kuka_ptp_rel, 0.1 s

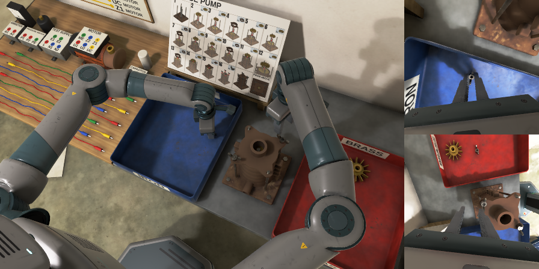R joints 98 27 -91 74 -84 94 -31, 721 -180 1048, 0 0 -100, -98 20 0, 42. L joints 81 19 -96 84 82 -79 10, 651 62 841, 0 -1 -100, -83 -56 0, 17. Torso joints 719. Base. Camera 272 -333 1980, 28 33 -90, 57 -81 -12

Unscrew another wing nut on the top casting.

R: PTP_REL {A1 0.06, A2 2.11, A3 0.00, A4 2.21, A5 -0.08, A6 0.13, A7 0.56}
R: GRIP(42.4)
L: GRIP(0.4)
